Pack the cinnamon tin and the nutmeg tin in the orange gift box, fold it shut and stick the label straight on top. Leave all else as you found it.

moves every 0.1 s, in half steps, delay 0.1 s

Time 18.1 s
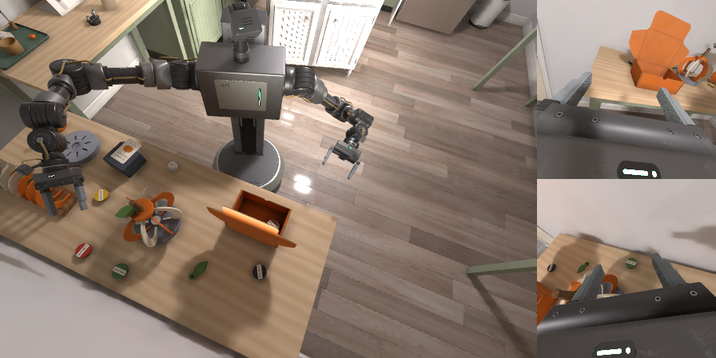C564 R350688305520552417402507481081e328663424 L578721368449507414414492550110e609752478

R437630466502530506500
R449638468503530507500
R455642467503528507500
R458642468502526506500e519546453
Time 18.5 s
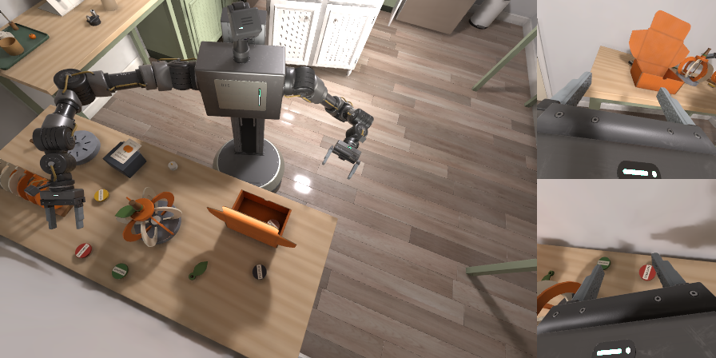C564 R336712298502554416400504500081e328672419 L578721368449507414414492550110e608751478

R464630468502522504500e524544446
R473614468502516504500e528542449
R484584474501510502500
R494558481501506502500
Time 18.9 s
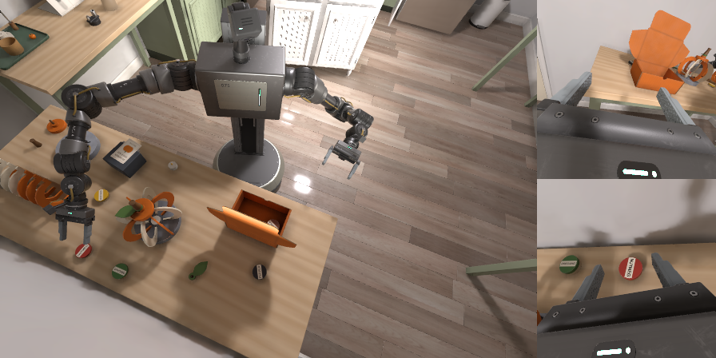C564 R328738292488556418401501515081e332680409 L578721368449507414414492550110e609752478

R500526489
hold
R502500499
hold
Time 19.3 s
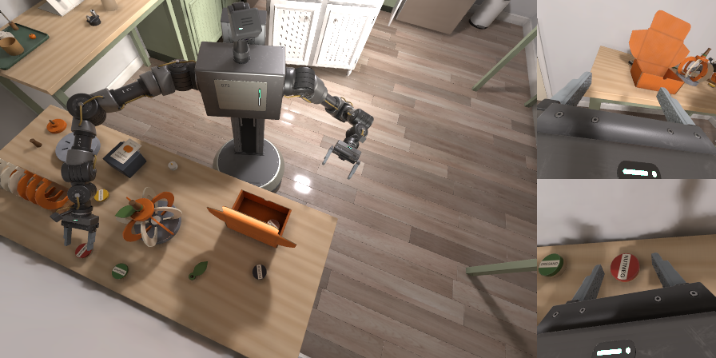C564 R326746290485556419402500518081e334684405 L578721368449507414414492550110e609752478

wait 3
R503500501
hold
hold
R500498500
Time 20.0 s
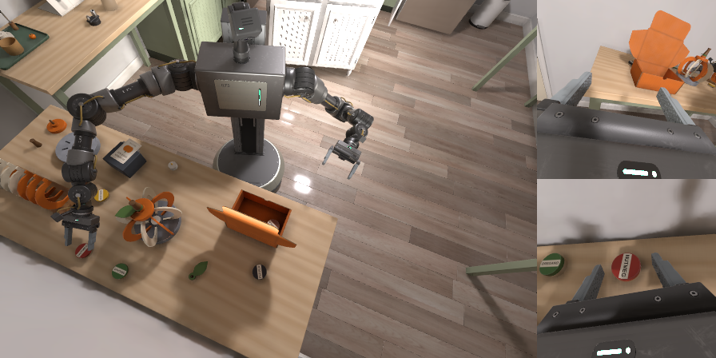C564 R327746290485556419402500518081e335684405 L578721368449507414414492550110e609752478

hold
hold
R500504496
R503510492
R503518488
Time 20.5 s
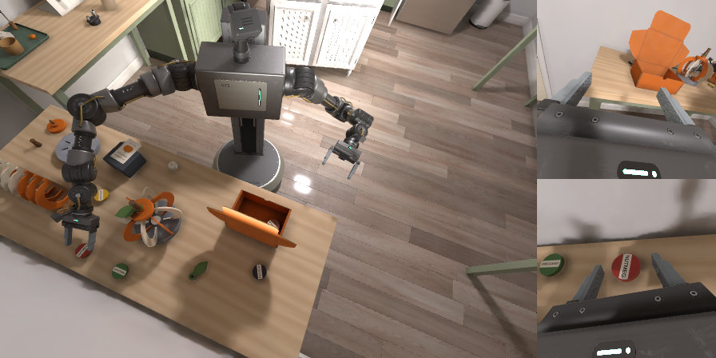C564 R327746289485556419402500518081e335684405 L578721368449507414414492550110e609752478

R504524483
R500528485
R501526487
R499520492
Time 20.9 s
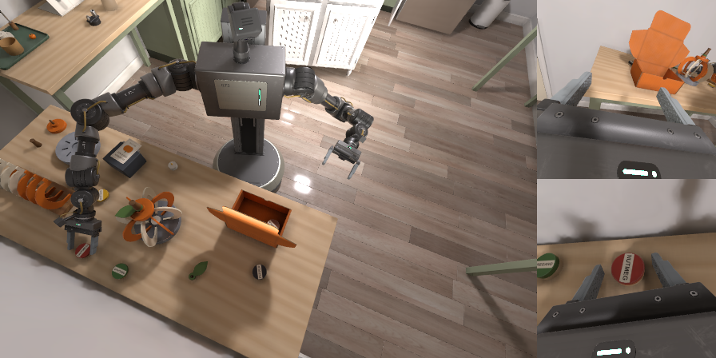C564 R327751286485556419402500518081e337687402 L578721368449507414414492550110e609752478

R499512494
hold
hold
hold
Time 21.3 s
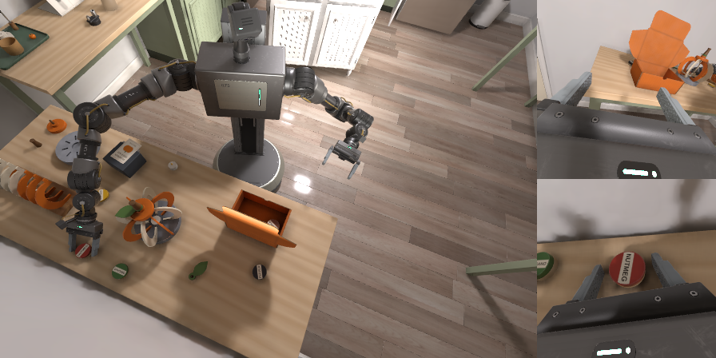C564 R327753285485556419402500518081e339689400 L578721368449507414414492550110e609752478

R500500500500500500470
hold
R500500500
hold
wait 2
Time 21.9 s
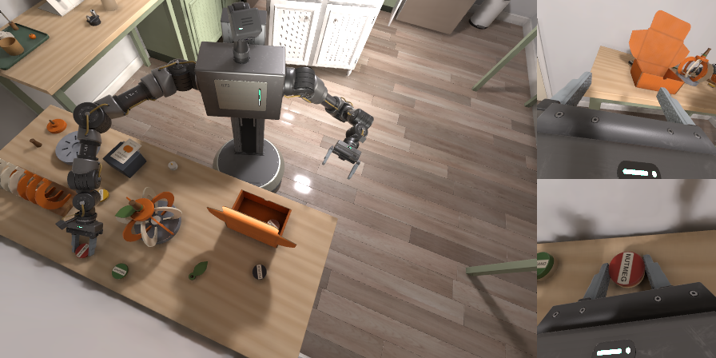C564 R327753285485556419402500518055e339689400 L578721368449507414414492550110e609752478

hold
R500498500500500500494
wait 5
R500492500
R500480500
R501456502
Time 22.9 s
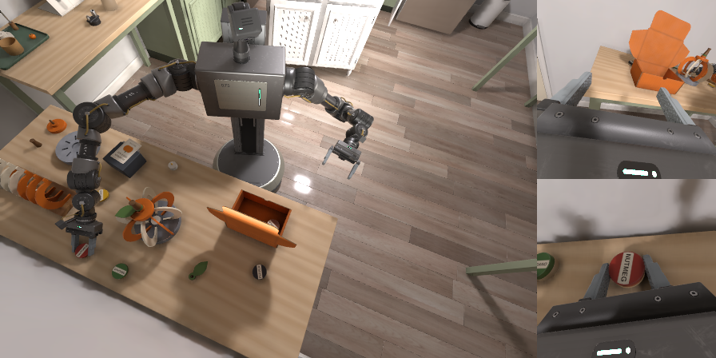C564 R327752285485556419402500518055e339689400 L578721368449507414414492550110e609752478

R502434504
R506404513
R509386525
R513370536e476430545
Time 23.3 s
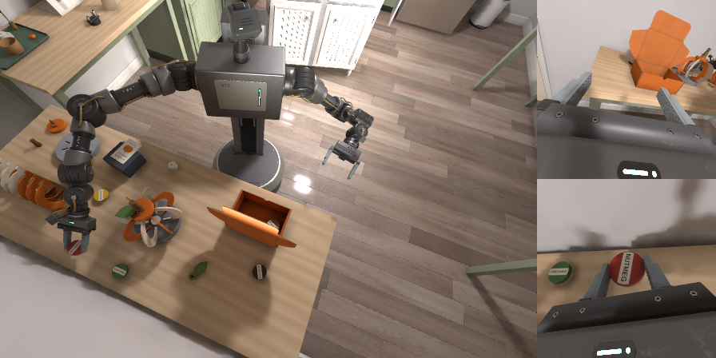C564 R328738287485556419402500518055e336683403 L578721368449507414414492550110e609752478

R518364542e479432546
R531362546e483434547
R540366548e489442540
R557370547e497438534
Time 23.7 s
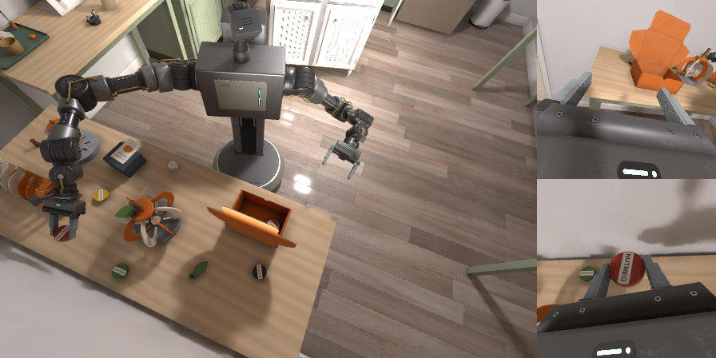C564 R332712295485556418402500518055e332670412 L578721368449507414414492550110e609752478

R571380548
R589394544500500500500
R602404543
R613420545
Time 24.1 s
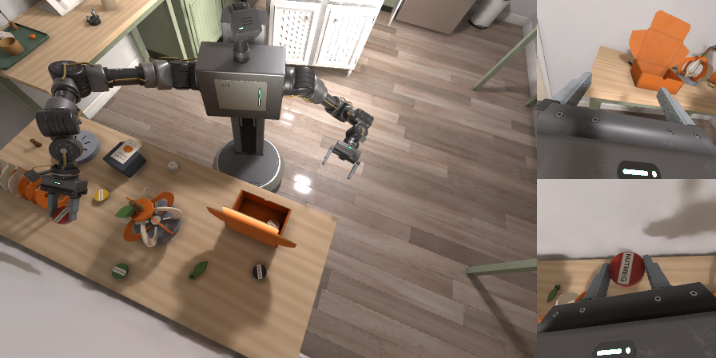C564 R347690304485556418402500518055e332659417 L578721368449507414414492550110e609752478

R622430545e539432485
R631444546e550428479
R635454544e561424476
R639466544e574414479
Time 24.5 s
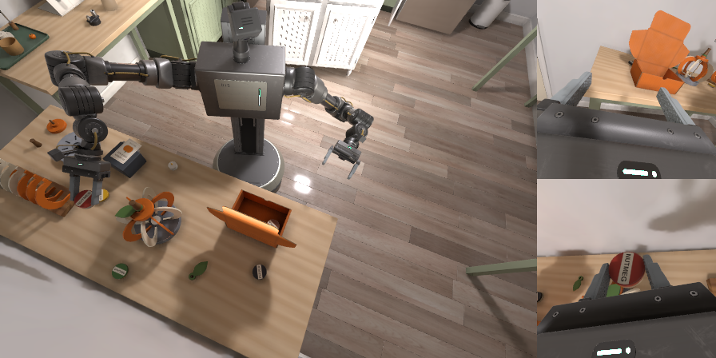C564 R370676313485555418402500518055e339647415 L578721368449507414414492550110e609751478

R643472543e592396486
R641476544e604392490
R643478543e617398493
R643480543e623414492
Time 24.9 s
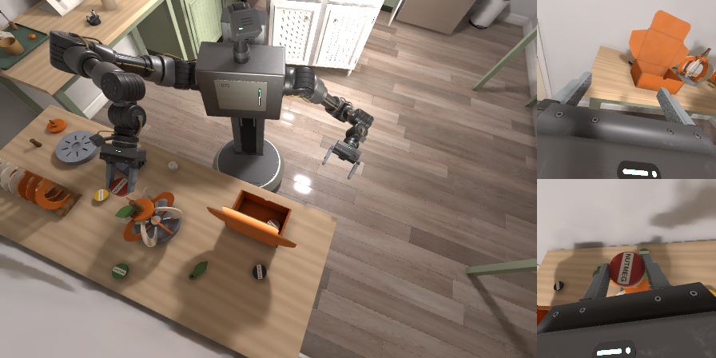C564 R397671321485555418402500518055e356628411 L578721368449507414414492550110e609752478

R645482542e636416502
R642482541e638426506
R642484541e638442506
R634486538e624462505
